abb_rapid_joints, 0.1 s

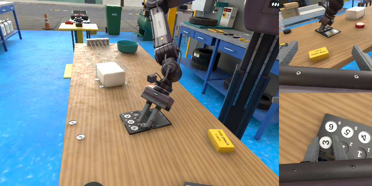R joints 28 65 -70 101 -11 -44 -80, 500 -335 825, 59 -16 -79, -25 -97 0, 25. L joints 17 70 -74 116 6 30 -156, 339 67 960, 28 -95 -13, -94 -25 -21, 110. Torso joints 815. Camera 964 -135 1228, -78 -39 -49, -48 87 7
T_ROB_R: MoveAbsJ [28.3,65.3,-70.1,101.3,-11.1,-44.4,-80.5], vmax, fine, tool0;
T_ROB_R: g_MoveTo 25.2;
T_ROB_L: MoveAbsJ [16.9,70.3,-74.2,115.5,5.7,30.3,-156.4], vmax, fine, tool0;
T_ROB_L: g_MoveTo 110.0;
Set_torso [814.6];

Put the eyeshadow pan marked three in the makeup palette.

T_ROB_R: MoveAbsJ [28.3,65.3,-70.1,101.1,-11.1,-44.3,-80.5], vmax, fine, tool0;
T_ROB_R: g_MoveTo 40.2;
